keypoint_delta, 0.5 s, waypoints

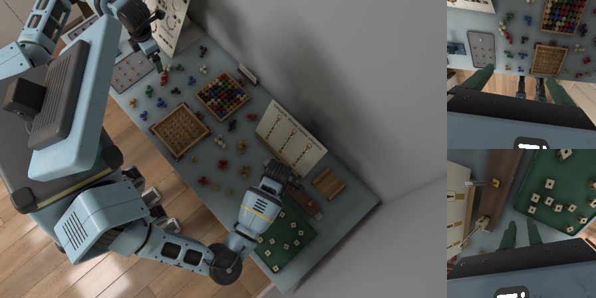R 130 1238 280, 0 100 -1, -17 -1 -99, 23. L -277 1018 685, 0 100 0, 58 0 -82, 110. Base. Camera 1310, -3 94 33, 100 3 0

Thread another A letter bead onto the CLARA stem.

R503522470521500489476500511 L500500500 B500500500
